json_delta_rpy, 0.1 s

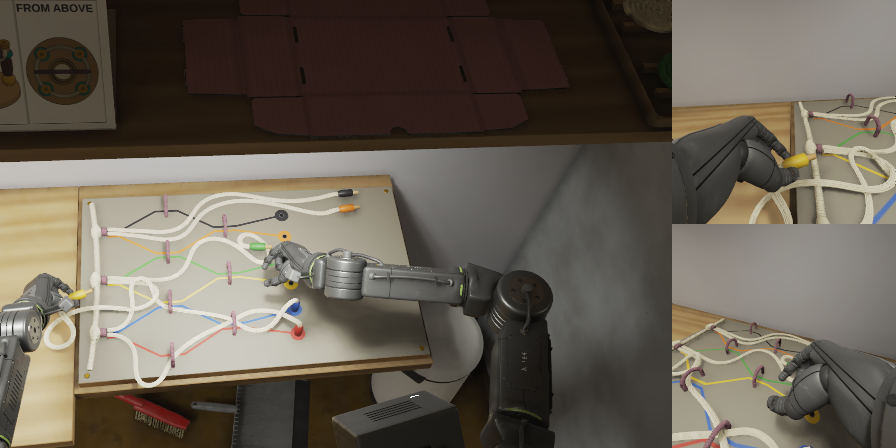R 578 6 90, 7 57 -82, 99 -13 0, 13, tips 13 22 105, 13 57 106, 6 36 62, -8 33 55, -18 33 50. L 623 358 54, 15 -55 -82, -97 -25 0, 5, tips 13 -27 104, 13 -50 106, 6 -38 53, -8 -36 47, -19 -35 43. Base. Camera -134 275 1385, 50 -27 -82, -28 -95 14

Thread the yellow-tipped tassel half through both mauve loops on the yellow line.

{"right": {"position": {"x": 3.3, "y": 19.4, "z": -3.7}}, "left": {"position": {"x": -1.9, "y": -15.4, "z": -2.8}, "rotation": {"roll": -0.4, "pitch": 0.0, "yaw": -3.4}, "grip": 0.00}}
